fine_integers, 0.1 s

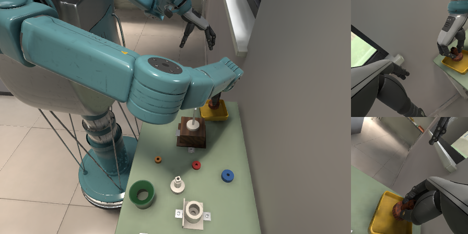R 505 -19 868, 0 0 -100, 22 98 0, 11, tips 15 34 124, 24 60 125, 6 60 125. L 422 164 985, 0 0 -100, -100 0 0, 96, tips 15 12 123, 21 -106 124, 4 -106 125. Base. Camera 386 -591 1387, -3 67 -74, 100 8 2
50520,-1891,86828,-3432,-31209,-31,1079,1537,3420,12440,2435,5994,12522,614,6004,12493,42205,16411,98485,-22218,22210,4,9600,1521,1199,12310,2118,-10567,12424,410,-10621,12529,0,0,0

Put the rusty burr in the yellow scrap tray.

50519,-1890,85328,-3429,-31202,-36,0,1767,4926,11973,2280,5261,12295,594,5305,12190,42224,16416,98482,-22219,22210,5,9600,1521,1199,12310,2118,-10567,12424,410,-10621,12529,0,1,0
